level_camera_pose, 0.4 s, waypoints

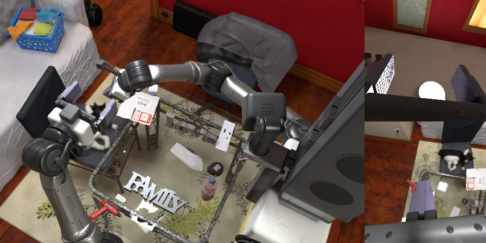R -199 984 682, -64 77 9, 13 0 99, 0. L -173 677 454, 47 0 89, -89 0 47, 94. Base. Camera 2482, 5 86 51, 100 -6 0
R450746421436577509513500599000 L457669364547500589411500547094 B500500500

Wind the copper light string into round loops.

R450739421436577509513500599000 L457662364
